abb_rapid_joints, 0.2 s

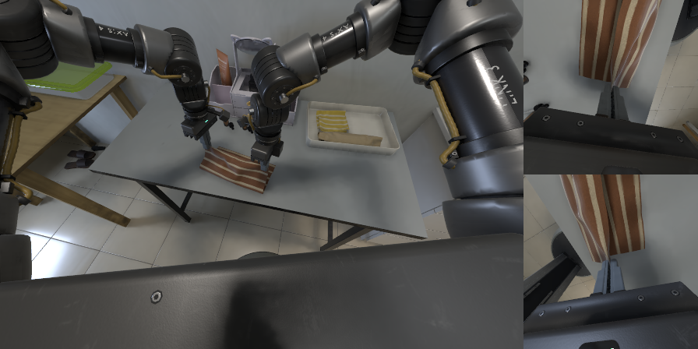R joints 111 5 -117 109 -57 15 132, 440 -45 90, -7 4 -100, 87 -48 -8, 2. L joints 110 11 -125 90 -63 23 47, 549 149 90, -7 4 -100, -87 49 8, 3. Torso joints 623. Base. Head -5 58. Camera 119 -6 555, 53 -5 -85, -9 -100 0
T_ROB_R: MoveAbsJ [110.8,5.4,-116.8,109.4,-57.1,15.1,131.7], vmax, fine, tool0;
T_ROB_R: g_MoveTo 2.5;
T_ROB_L: MoveAbsJ [110.0,11.5,-124.7,89.8,-63.0,23.0,47.2], vmax, fine, tool0;
T_ROB_L: g_MoveTo 2.5;
Set_torso [623.4];
Set_base [0.0,0.0,0.0];
Set_head [-5.1,57.9];

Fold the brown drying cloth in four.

T_ROB_R: MoveAbsJ [109.7,6.3,-117.8,107.5,-56.7,15.2,129.1], vmax, fine, tool0;
T_ROB_R: g_MoveTo 0.0;
T_ROB_L: MoveAbsJ [108.7,9.4,-125.6,85.5,-63.0,24.6,45.3], vmax, fine, tool0;
T_ROB_L: g_MoveTo 0.0;
Set_head [-5.2,57.9];
